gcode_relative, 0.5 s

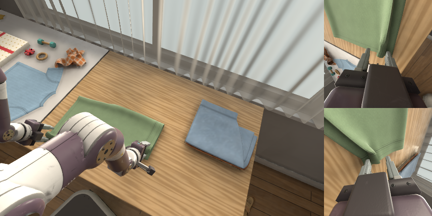R 519 -110 47, 60 11 -79, 76 24 61, 45. L 284 269 47, 41 15 -90, -87 -23 -44, 45. Base. Camera 311 -338 847, 44 33 -83, 65 -76 5

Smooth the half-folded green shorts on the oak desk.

T1 G91 G1 X-28.8 Y-8.6 Z13.6 A-1.5 B9.2 C-0.1 S44.8
T2 G91 G1 X-24.8 Y-6.6 Z10.9 A-4.1 B11.7 C-0.4 S45.4
